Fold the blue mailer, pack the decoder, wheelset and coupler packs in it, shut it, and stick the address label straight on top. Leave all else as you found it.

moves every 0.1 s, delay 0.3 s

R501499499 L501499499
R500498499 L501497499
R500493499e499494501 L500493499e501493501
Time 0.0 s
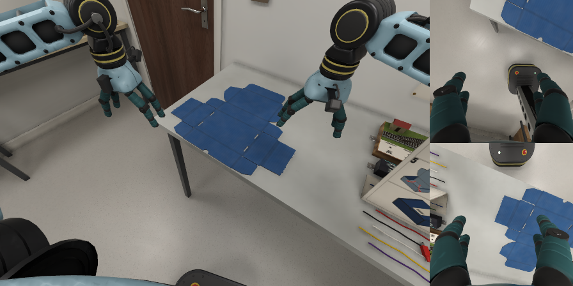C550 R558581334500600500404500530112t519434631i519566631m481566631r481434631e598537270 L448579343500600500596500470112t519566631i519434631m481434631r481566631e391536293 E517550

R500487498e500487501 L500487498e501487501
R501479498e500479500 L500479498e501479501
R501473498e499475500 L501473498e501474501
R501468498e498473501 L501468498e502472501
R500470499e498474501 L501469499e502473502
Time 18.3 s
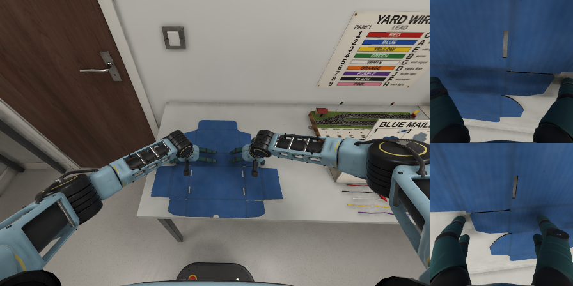C553 R535669355493594534401491504112t518433631i519566631m481566631r481434631e585577291 L477673359510593534401509504112t518593614i519405613m481405613r481595613e424597285 E501553

R499500462 L499499462t501502498
R499500463500500501500 L500499462
R500500463t500501500 L499500463e483501486
R500500463 L500501463t501503497
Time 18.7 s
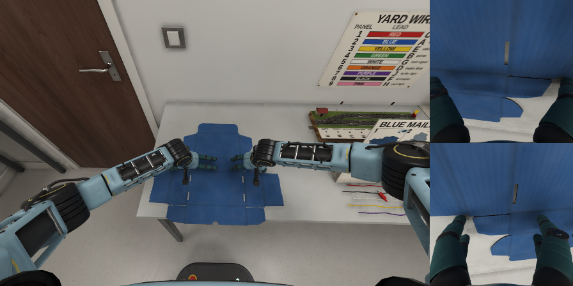C553 R534668345492594535401490504112t519434632i519566631m481566631r481434631e590575289 L477672349511593535401510504112t518593614i519405613m481405613r481595613e418599280 E501553

R500500463 L500500464
R499500469 L500500469
L499500481t500503497
R500500491t500499499
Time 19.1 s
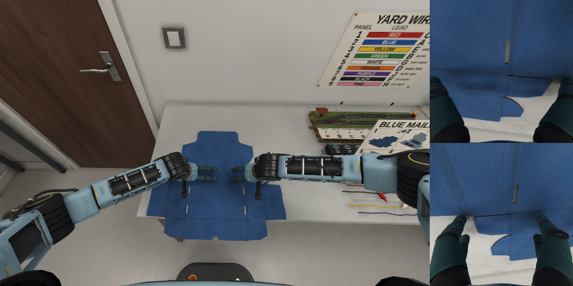C553 R534669333492593535401490504112t519435632i519566631m481566631r481434631e596576285 L477672337511593535401510504112t519593614i519405613m481405613r481595613e411600275 E501553

hold
L500500499
R500500499
R500499499 L500497500500499499500t500501499i500501500m500501500r500499500
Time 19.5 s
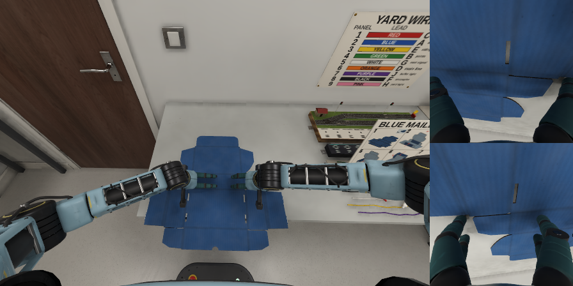C553 R534669327492593535401490504112t519435631i519566631m481566631r481434631e598577283 L476672331511593534401511504112t519594613i519405613m481405613r481595613e408600272 E501553

R500493501t499499500 L497483505499497497500t500498503i500504504m500504504r500496504
R500486503 L494470509497494494500t500495505i500508507m500508507r500492507
R499480504 L488470510495491490500t500490508i500514511m500514511r500486511
R495480502502499500500 L483482506493487487500t500491507i500514510m500514510r500486510
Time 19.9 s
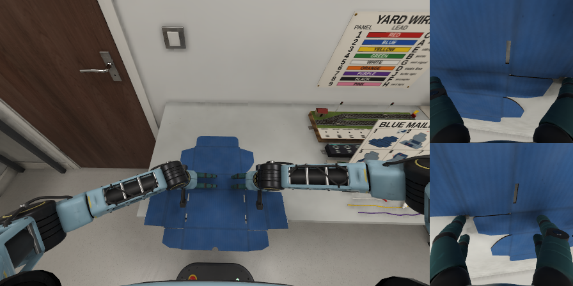C553 R534669327491594534401489504112t519435631i519566631m481566631r481434631e599577283 L476672331512593534401511504112t519595613i519406613m481406613r481594613e408600272 E501553

R490485496504497500500 L480490504492485485500t500503497i500495496m500495496r500505496
R485491491506495500500 L480491503492485484500t500499500i500502501m500502501r500498501
R483496487506495500500 L480491503492485484500t500501499i500495495m500495495r500505495
R483498486506495500500e494504503 L481492502492485484500t500498500i500497496m500497496r500503496
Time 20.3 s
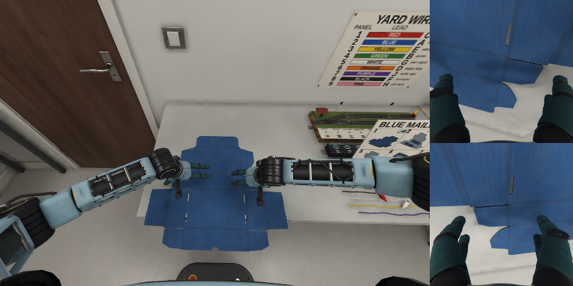C553 R533663328491593535401489503112t518434631i519566631m481566631r481434631e600574283 L473664333519594530403522491112t519585621i519419624m481419624r481581624e403597272 E501553

R483499487506495500500 L481493503492485484500t500498500i500498497m500498497r500502497
R483500486506495500500 L481493503492485484500t499500500i500501500m500501500r500500499
R484500486506495500500 L482494504492485484500t500492505i500514508m500514508r500487508
R483500486506495500500 L482494504492485484500t500497502i500503502m500503502r500497502
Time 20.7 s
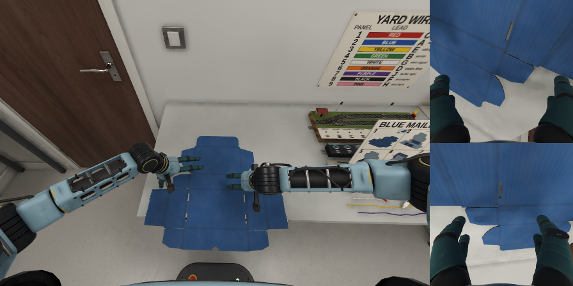C553 R528661325489590541401490497112t518434631i519566631m481566631r481434631e599575283 L466661335531592525412538471112t519586619i519413619m481413619r481587619e397594268 E501553

R483500486506495500500 L483495505492485485500t500491504i500510506m500510506r500489506
R484501486506495500500 L484495505492485485500t500501499i500502501m500502501r500497501
R484501486506495501500 L485496506492485485500t500499500i500500499m500500499r500499500
R484501486506495501500 L486497507492485484500i500501500m500501500r500501500
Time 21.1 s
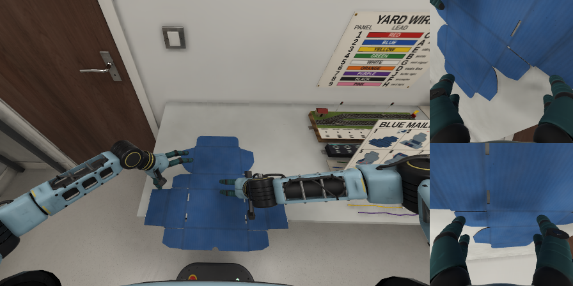C553 R522661321487587547401490490112t518434631i519566631m481566631r481434631e597578284 L460659336544587523428549452112t519581622i519420623m481420623r481580623e393592264 E501553

R484501486506495500500 L487498507492485484500t500496502i500506503m500506503r500495503
R484501486507495500500 L487499509493485484500t500497503i500502502m500502502r500498502
R484501486507495500500 L488500509493485485500t500496503i500507504m500507504r500492504
R484502486506495500500 L489501510492485485500t500498502i500500501m500500501r500499501
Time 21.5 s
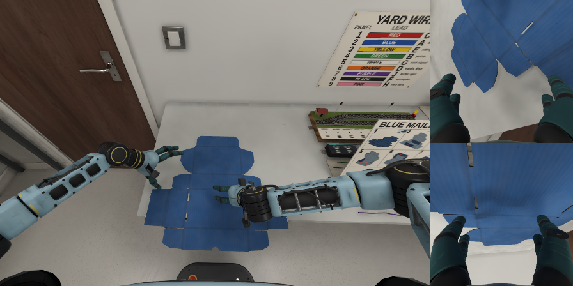C553 R516662316484584552402491483112t518434631i519566631m481566631r481434631e594581284 L455657339555580524448555435112t518579622i519422624m481422624r481578624e391591261 E501553

R484501486506495500500 L490501510492484484500t500497502i500505503m500505503r500494503
R484501487506495500500 L491502511492484484500t500492503i500511504m500511504r500488505
R484501487506494501500 L491503512492484484500t500498501i500502501m500502501r500498501
R484502486506494501500 L493504512492485485500t500496502i500506502m500506502r500495502
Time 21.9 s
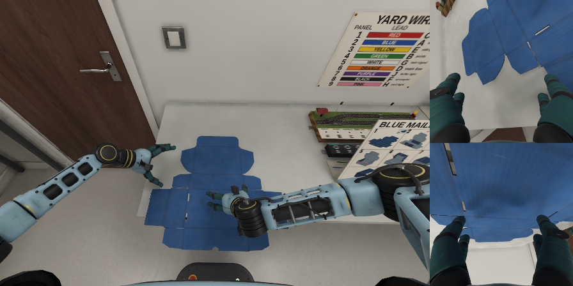C553 R510662312481580557403493477112t518434631i519566631m481566631r481434631e591585283 L451657343564572527471556422112t518575626i519427627m481427627r481573627e391593259 E501553

R484502486506495500500e487508501 L494504513493485485500t500501501i500496499m500496499r500505499
R484501486506495500500 L494504514493485485500t500498502i500498500m500498500r500503500
R484501486506495500500 L494505514493485485500t500499501
R484501486506495501500 L494505514492485485500t500497501i500501501m500501501r500499500
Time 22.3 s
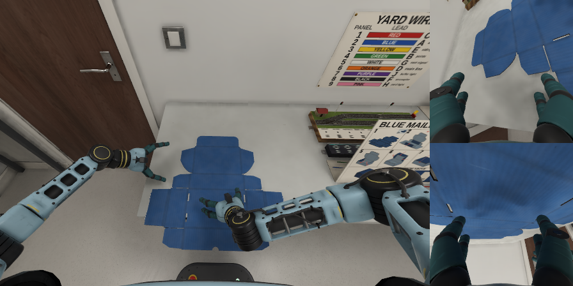C553 R505662308477576561405495470112t518434631i519566631m481566631r481434631e587589283 L449658347572562533496550414112t518570628i519433629m481433629r481566630e394596259 E501553

R484501486506495501500 L495505514492484485500t500495502i500505502m500505502r500492503
R484501486506495500500 L495505514492484485500t500497502i500503502m500503502r500496502
R484501486506495500500 L495505513492484485500t500496501i500507502m500507502r500491503
R485501487506495500500 L495504513493485486500t500500501i500501501m500501501r500501500
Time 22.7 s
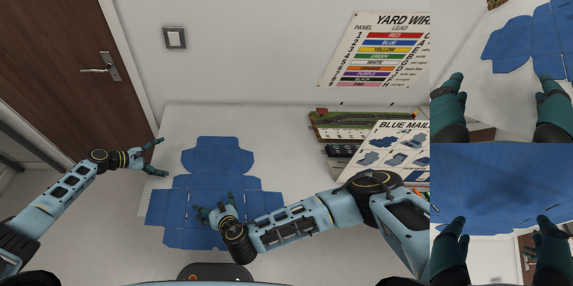C553 R499663304473571565407497464112t518434631i519566631m481566631r481434631e582592283 L447660353576552540520540411112t518568630i519431629m481431629r481569630e399600260 E501553

R490501491 L497503509495490490500t500501500
hold
R499500497
L501499499500499500500
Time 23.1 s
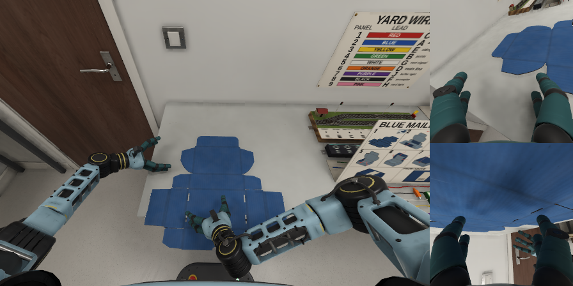C553 R493663300469567568409500459112t518434631i519566631m481566631r481434631e578596282 L445662358576542550542526413112t518565631i519436631m481436631r481563632e404603262 E501553

hold
hold
hold
hold
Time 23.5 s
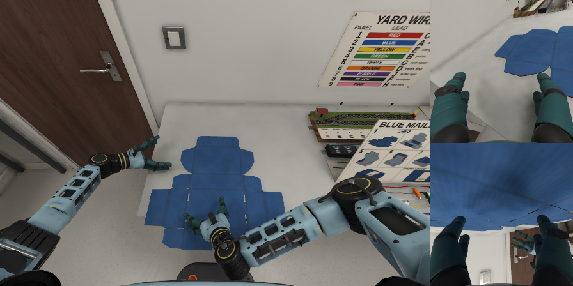C553 R492664299469566568409500458112t518434631i519566631m481566631r481434631e576596282 L444662359576541551545524414112t518566631i519434631m481434631r481566631e406604262 E501553

hold
R502500500
L501499500
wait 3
R500505499501500500500
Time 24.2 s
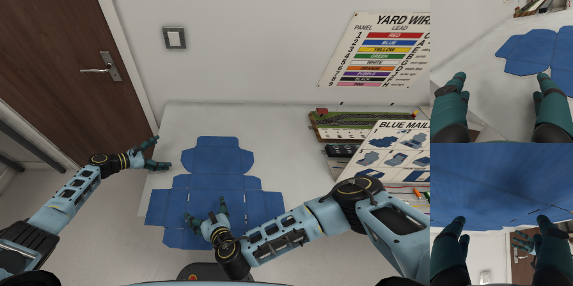C553 R492664299469566568409500458112t518434631i519566631m481566631r481434631e577596282 L444662359575541551546524414112t518566631i519434631m481434631r481566631e405604262 E501553

R499510499
R498516499500500501500e493505498
R498518499e493504498
R498512499501500498500
R498503498504500493500
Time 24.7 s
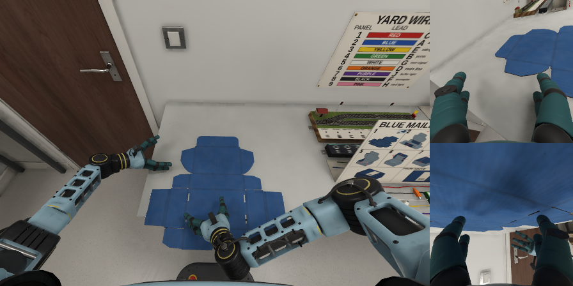C553 R492665299469566569409500458112t518434631i519566631m481566631r481434631e576597281 L444662359575541551546524414112t518566631i519434631m481434631r481566631e406604262 E501553

R498502497505501490500t501501501 L501499499
R498503498506501489500t502502501
R498503498506502490500
R498503498506503491500t502502501 L502499501
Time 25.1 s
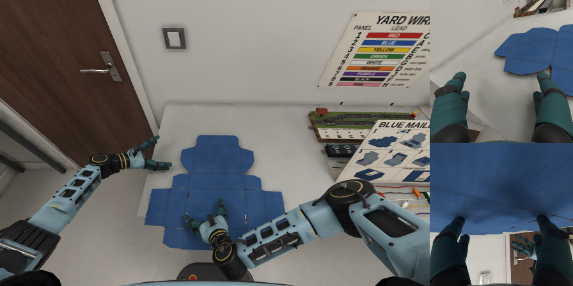C553 R491669299470565570409502458112t517433630i519566631m481566631r481434631e573599281 L444662359575541551546524414112t518566631i519434631m481434631r481566631e406604263 E501553

R499503499504502493500 L513500509
Rt502503501 L525502518
Ri500501500 L534502524
L537502526
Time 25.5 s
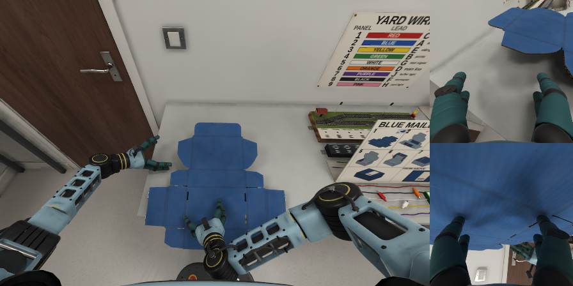C553 R491669299479563574409515461112t518433631i519566631m481566631r481434631e567601280 L445662359575541551546524414112t518566631i519434631m481434631r481566631e406604263 E501553

Rt502504502 L538502526
L537503526
Rt501504502 L537503527
R501503501500500500500 L535502526
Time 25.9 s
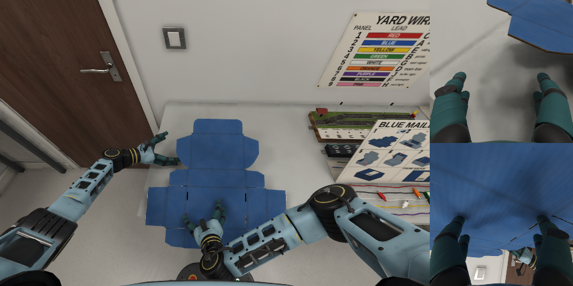C553 R490669298481563575410519462112t519433630i519566631m481566631r481434631e566601280 L454663366576541551546524414112t518566631i519434631m481434631r481566631e413604270 E501553

R502503501499499503500t501505502 L526501518
R502503502497498505500
R503503502495498508500 L504500502500500501500
R503503502494498509500t501505501
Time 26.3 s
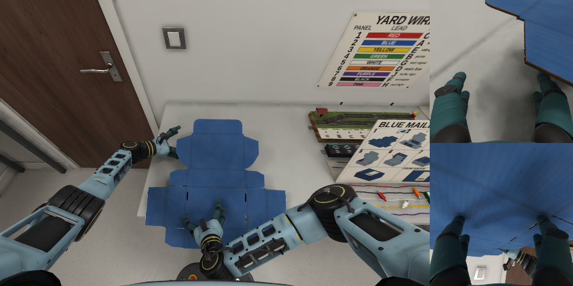C553 R490669298481563575409519462112t519433631i519566631m481566631r481434631e566601280 L467664375576540551546524414112t518566631i519434631m481434631r481566631e426600282 E501553

R503503502494498510500
R503503502495499510500 L500499498499501500500
R503503501496499507500 L502495487497503501500
Rt503506502 L505491474494505502500t500499500e460519467
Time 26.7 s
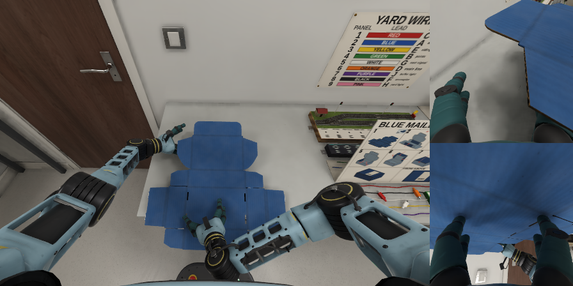C553 R491669299475565572409510459112t518433631i519566631m481566631r481434631e570600280 L470664377576541551545524414112t518566631i519434631m481434631r481566631e431597287 E501553

L508486461490509502500e451515465
Rt504505502 L512482455486514501500e457501477
L513481455485517502500
L512482457484518505500t500501499
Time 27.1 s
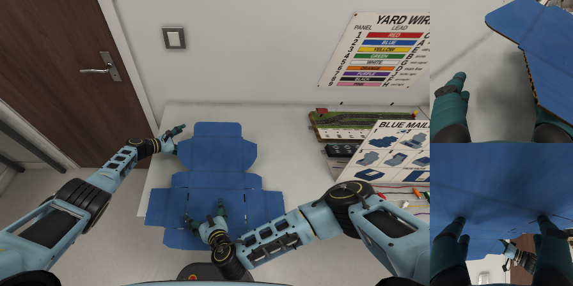C553 R491669299470566569409503458112t517434631i519567631m481566631r481434631e573599280 L470663374576543548543522412112t518566631i519434631m481434631r481566631e425601282 E501553

Rt505506503 L511487457486519506500t500502499
Ri500499500 L510493455489520506500
L514500455494522504500
Rt504506502 L519507455498522501500t500502499
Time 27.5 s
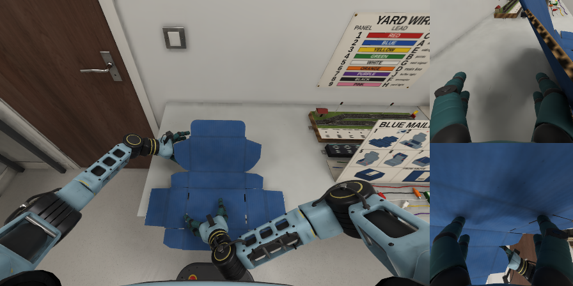C553 R492668299471566569409503458112t518433630i519567631m481566631r481434631e574599281 L474657360581552527527508404112t518564632i519434631m481434631r481566631e412600276 E501553

R501504499499500503500 L517509455500517500500
L510508455500508499500t500504499
Ri500497501 L503504465r500505498e482501480
R500504499t502505501 L500502478499499500500t500499500r500510496
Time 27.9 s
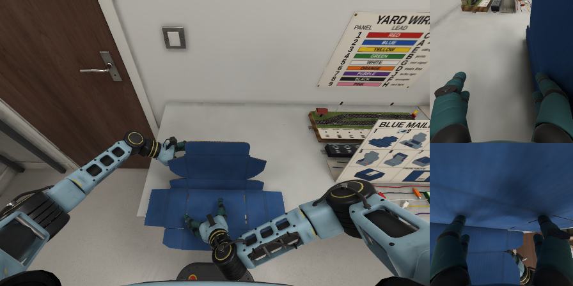C553 R491668299470566569409502458112t519434632i519567630m481566631r481434631e574598281 L478656344581558502503501400112t518564632i519434631m481434631r481565632e409598275 E501553

Lr500512496
Ri500496502 Lr500513495
Rt502505502 Lr500513495
Lr500513494
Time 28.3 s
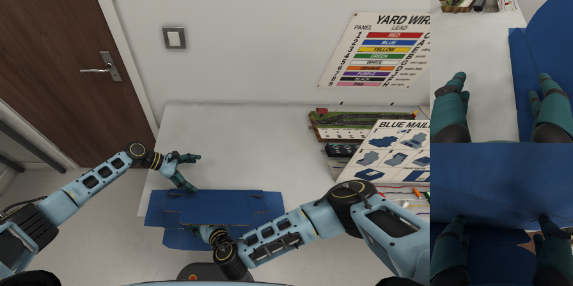C553 R491668299469566569409501458112t519434631i519568630m481566631r481434631e574598281 L480658332582558497496501400112t518568631i519434631m481434631r481558634e404599269 E501553

Ri500495502 Lr500514494
Ri500495502 Lt500500501r500514494
Lr500514494
Ri500494502
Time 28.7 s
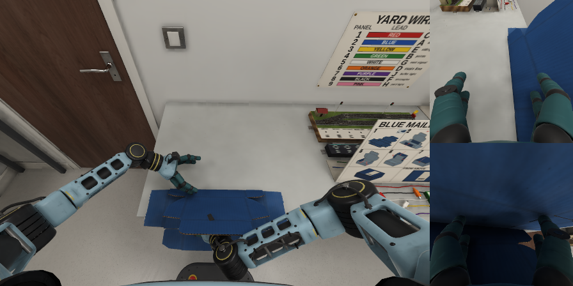C553 R491668299469566568409501458112t519434631i519568630m481566631r481434631e574598281 L480658331581558497496500400112t518566631i519434631m481434631r481562633e403599269 E501553

Rt502504502 Lr500514494
L499500509500499500500r500514493
L497497527500497500500r500514493
Rt502505501i500494502 L492493543500491500500
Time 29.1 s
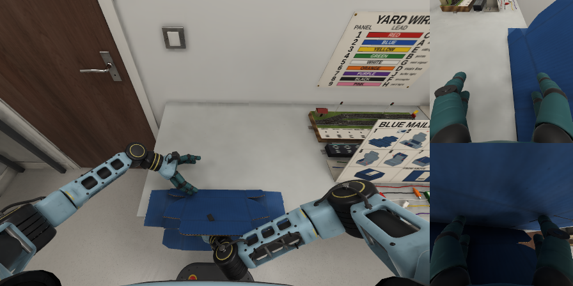C553 R491668299468566568409501458112t519434631i519567631m481566631r481434631e574598281 L480658332581558497496500400112t518566631i519434631m481434631r481564632e403599269 E501553

L486489551500484500500
Ri500494503 L481491551503481499500r500502499
Ri500493503 L478497549509483498500r500499501
L472501536512492499500r500493504
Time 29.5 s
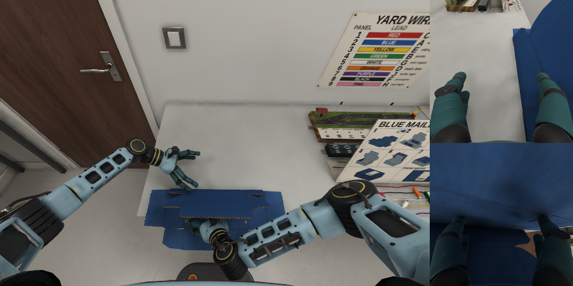C553 R491668299468566568409500458112t519434631i519567631m481566631r481434631e574598281 L479658339582558499499499400112t518566631i519434631m481434631r481575627e407599273 E501553

L463499514510504503500r500490505
Ri500492503 L457495497507514507500
L457494490505520509500
L461494489504522510500r500497501
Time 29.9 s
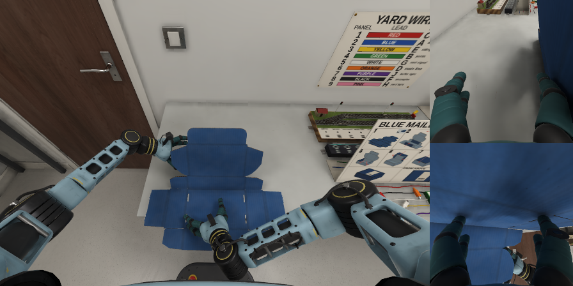C553 R491668299468566568409500458112t519434631i519567631m481566631r481434631e574598281 L472656355582555517516506402112t518566632i519434631m481434631r481575627e410598276 E501553

Rt501505502 L464494488504522510500
L467495485504522511500
Ri500492503 L470496482504522511500
R504498492500504500500i500491503e498502499 L473496481505522511500e488486503
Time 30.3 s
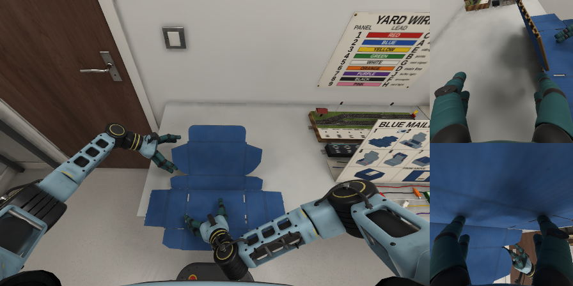C553 R491668299468566568410500457112t519434631i519567631m481566631r481434631e575598281 L458655353579561506496514401112t518566632i519434631m481434631r481567631e407594279 E501553

R511488478501509500500 L476497479506522511500
R519486463501515500500t502504502i500492502 L478498477507521511500
R526491452501520500500t500499500i500500499 L481498474508521511500
R532499446501524501500t499496499i500505498 L484498472508521511500
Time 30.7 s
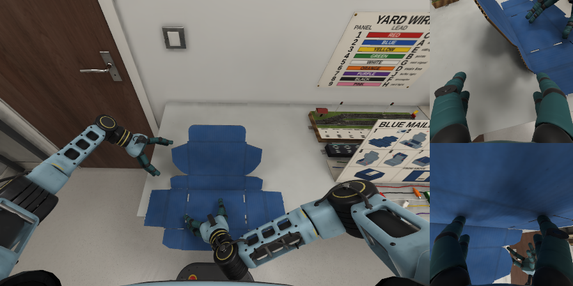C553 R492668299469566568409500458112t518435631i519566631m481566631r481434631e574598281 L447654347570571490470517406112t518566632i519434631m481434631r481566631e404590280 E501553

R535501443502525501500t499496498i500507498e503529452 L487499471509521511500
R533507442502524500500e506530439 L489500471509520510500
R526518442500521499500e503528431 L490501470509520510500
R517536450502514499500e494523439 L493501469509520510500
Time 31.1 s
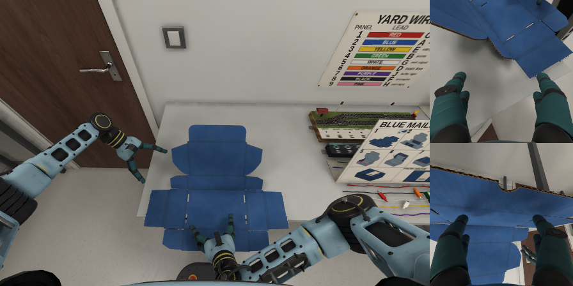C553 R499665284483566574403500477108t519437632i519561633m481566631r481434631e575604273 L440653339557580482445520419112t518566632i519434631m481434631r481566631e397586277 E501553

R508553467506506500500e482516457 L496502469510519510500
R502551493512501500500 L501503471510519510500
R501532520517499500500 L504505473510520510500
R501511529516499500500 L510506475509520510500
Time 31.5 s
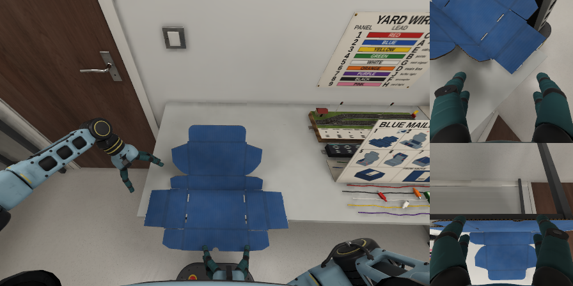C553 R509671266502565576400500502112t519434631i519566631m481566631r481434631e575614252 L435654329541589480425520437112t518566632i519434631m481434631r481566631e390583271 E501553

R502501522510500500500 L516507476509520509500
R502499509504500500500 L526509477509519510500
L537511480510519510500
L549514484510519510500
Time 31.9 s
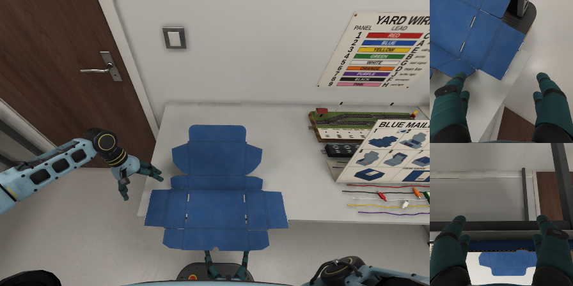C553 R509684269503550586400500503112t519434631i519566631m481566631r481434631e568617247 L436656320526595484411517459112t518566632i519434631m481434631r481566631e386581266 E501553

L560516488510519509500
L567517492510518508500
L569517494510516508500
L569515496508511506500
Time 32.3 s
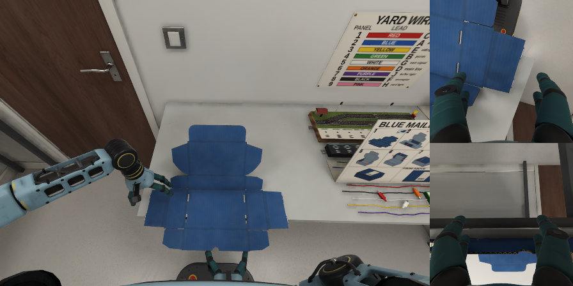C553 R509683271503547588400500503112t519434631i519566631m481566631r481434631e568617248 L446660314511599490402509482112t518566632i519434631m481434631r481566631e388584267 E501553

L570511500506506503500
L557507502504501500500e544515518
L535503502
hold
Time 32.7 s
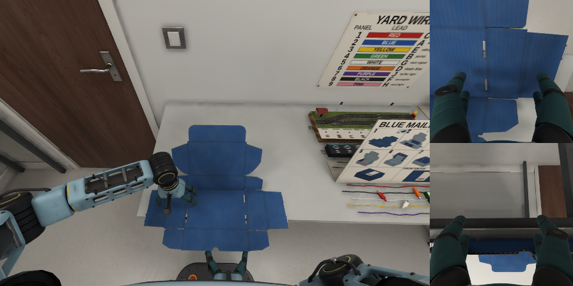C553 R509683271503547588400500503112t519434631i519566631m481566631r481434631e567617247 L469666311501600500400501502112t518566632i519434631m481434631r481566631e403595274 E501553

L503500499
L500500499501500500500
hold
hold
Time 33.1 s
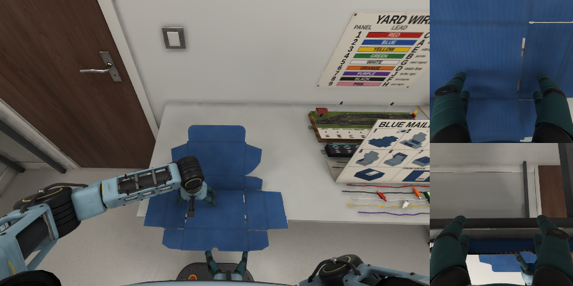C553 R509683271503547588400500503112t519434631i519566631m481566631r481434631e567617247 L483668312500600503400500503112t518566632i519434631m481434631r481566631e414599279 E501553

R501501499 L500509498
R500500498 L500517498
R500483498 L500517498
R500464501e518497503
